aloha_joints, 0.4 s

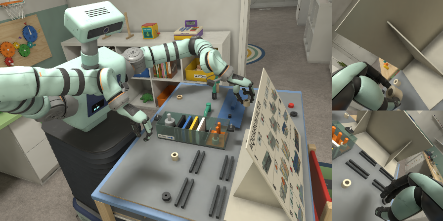R joints 153 74 -112 140 101 -79 121, 460 -132 920, 0 0 -100, 100 0 0, 17, tips 12 24 105, 20 54 105, 5 55 106. L joints 94 71 -62 107 74 -91 101, 671 236 892, 23 5 -97, -95 -20 -24, 10, tips 13 -23 104, 13 -54 105, 6 -37 53. Torso joints 96. Base. Camera 886 -554 1364, -52 68 -52, 83 55 -11
[1.641, 1.241, -1.078, 1.859, 1.290, -1.596, 1.755, 0.13, 0.013, -0.023, 0.104, 0.013, -0.054, 0.105, 0.006, -0.037, 0.053, 2.667, 1.296, -1.952, 2.446, 1.762, -1.387, 2.110, 0.21, 0.012, 0.024, 0.105, 0.020, 0.054, 0.105, 0.005, 0.055, 0.106, 0.096, 0.000, 0.000, 0.000]

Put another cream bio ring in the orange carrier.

[1.746, 1.052, -1.180, 2.023, 1.385, -1.919, 2.162, 0.00, 0.014, -0.033, 0.102, 0.014, -0.044, 0.102, 0.006, -0.037, 0.054, 2.664, 1.294, -1.952, 2.445, 1.758, -1.385, 2.111, 0.22, 0.013, 0.025, 0.105, 0.020, 0.054, 0.105, 0.005, 0.054, 0.106, 0.097, 0.000, 0.000, 0.000]
